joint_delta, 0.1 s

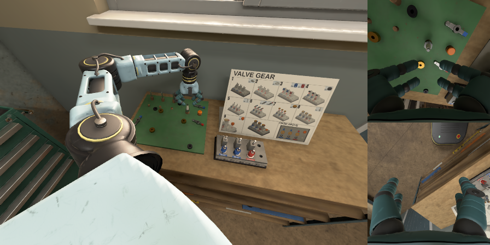R joints -5 135 22 118 -44 80 125, 376 -262 305, 0 0 -100, 0 100 0, 112, tips 19 -66 131, 19 66 131, -19 66 131, -19 -66 131. L joints 76 81 -81 98 -92 86 -18, 439 440 104, -1 -1 -100, 83 -56 0, 33, tips 19 25 110, 19 -24 109, -19 -24 109, -19 24 109. Torso joints 690. Base. Head 51 50. Camera 101 61 566, 40 50 -77, 78 -63 0

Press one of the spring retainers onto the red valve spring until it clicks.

R499501500500500500500500 L475486497352497466409499t500500500i500500500m500500500r500500500 B500500500
